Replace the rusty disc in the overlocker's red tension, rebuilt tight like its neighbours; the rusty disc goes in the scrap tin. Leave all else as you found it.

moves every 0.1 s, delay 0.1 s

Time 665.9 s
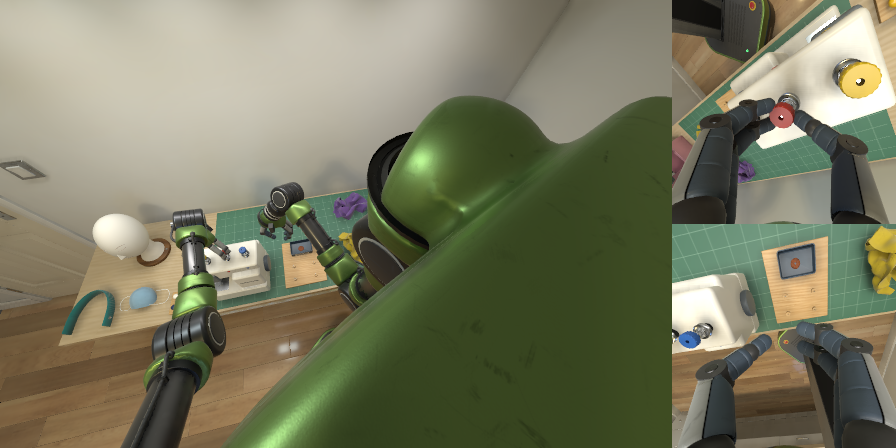C558 R445684351500600500599500512027t500478645i512522647m488522646e516654290 L388697339520597487419525553017t500518644i512482646m488485646e426625259

L500498498501522500500t500479491i500517493m500517493
L500498498
hold
hold
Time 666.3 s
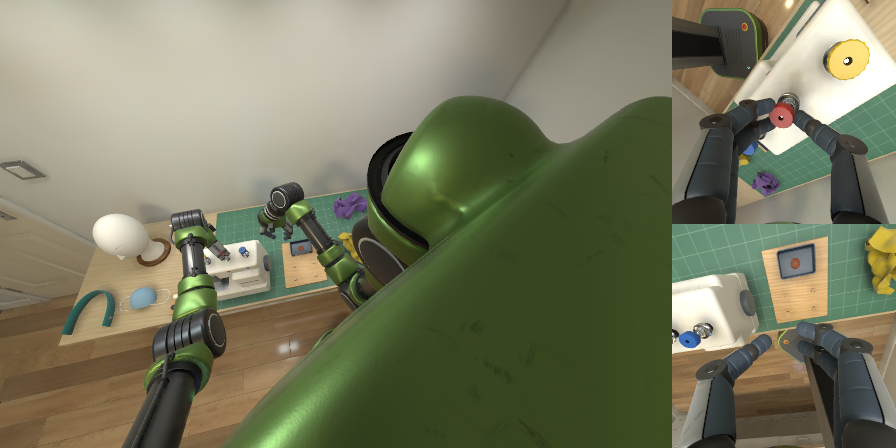C558 R445684351500600500599500512027t500478645i512522647m488522646e516654290 L388697340518597484428524565017t500517644i512483646m488485646e426626258

hold
L499498497499500500500t500484494i500513495m500513495
Lt500495498i500504498m500505498
L499498497499499500500t500501500i500499500m500499500
L499498497500495500500t500502500i500498500m500498500
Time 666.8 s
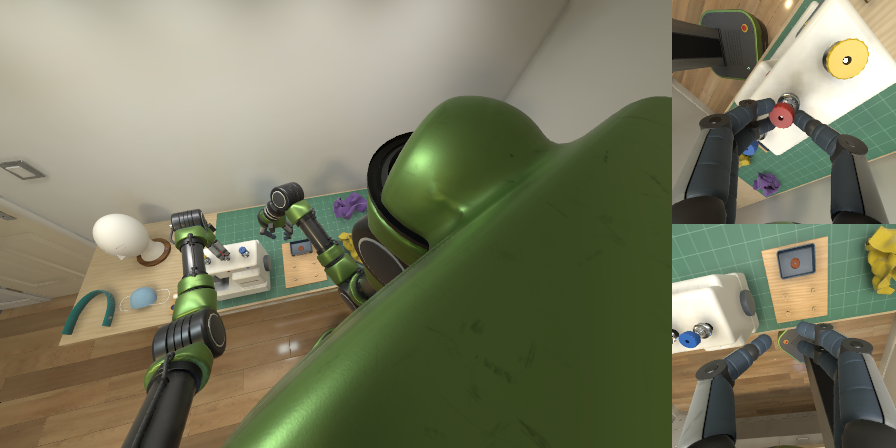C558 R445684351500600500599500512027t500478645i512522647m488522646e516654290 L388697339518597484428525564019t500519644i512481646m488484646e426625259

L498498496500479500500t500503500i500497500m500497500
L498498496500461500500t500504500i500496500m500496500
L498498496499447500500t500505500i500495500m500494500
L499499496499442500500m500494500
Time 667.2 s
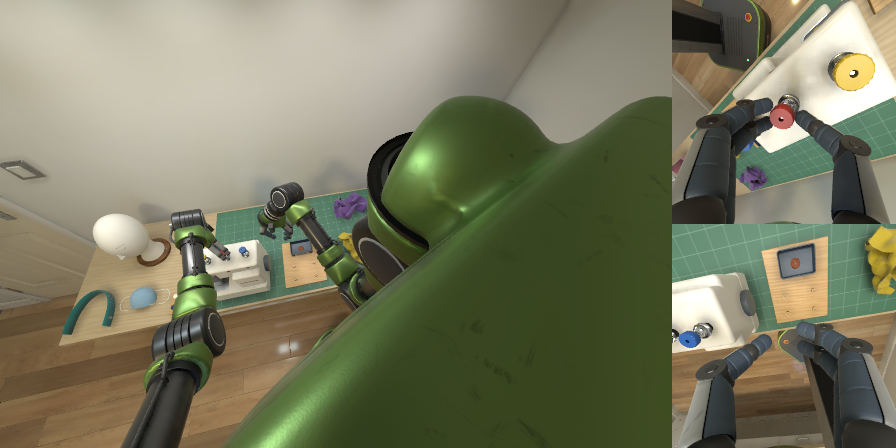C558 R445684351500600500599500512027t500478645i512522647m488522646e516654291 L388696339523597491409525534028t500523645i512478646m488479646e425625260

L500499496499440500500t500502501m500496500
L500499496500443501500
L500498497500459501500
hold
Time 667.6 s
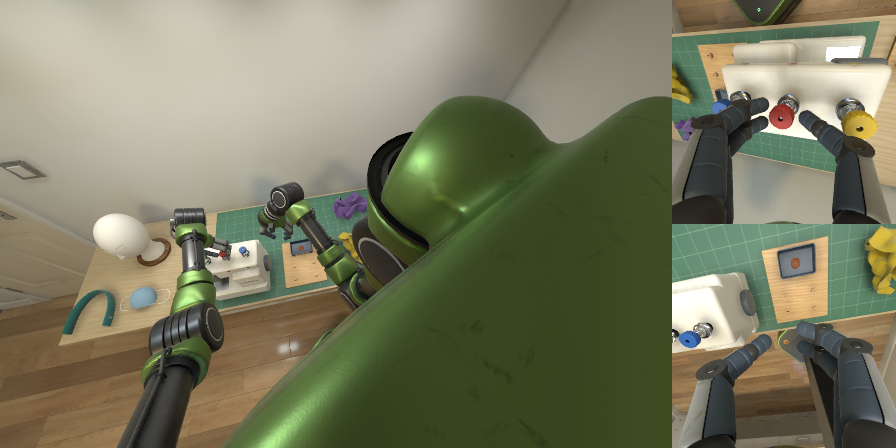C558 R445684351500600500599500512027t500478645i512522647m488522646e516654290 L387697339524597507407524472033t500525646i512475646m488475647e425622261

L500499498
hold
hold
hold
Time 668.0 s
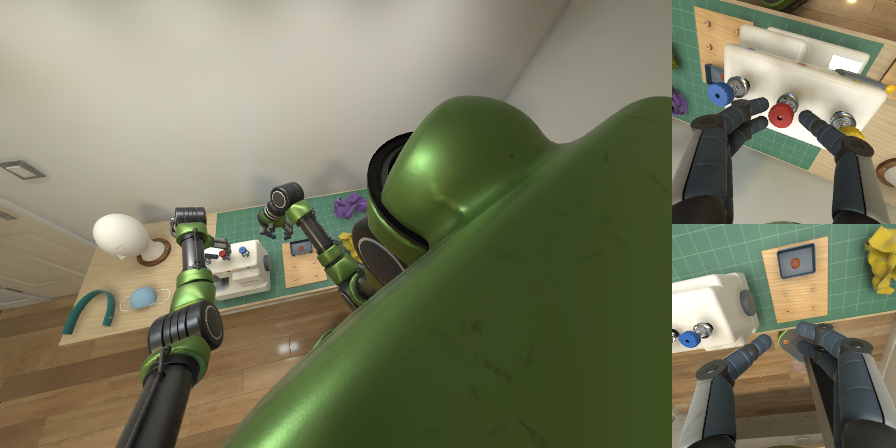C558 R445684351500600500599500512027t500478645i512522647m488522646e516654291 L387697339523597508409524466033t500525646i512475646m488475647e425622262

L501499499t500495500i500507500m500508500
L502500500i500510500m500510500
L502500500501501500500t500495500m500505500
L501499499t500495500i500499500m500505500
Lt500499500i500501500m500501500
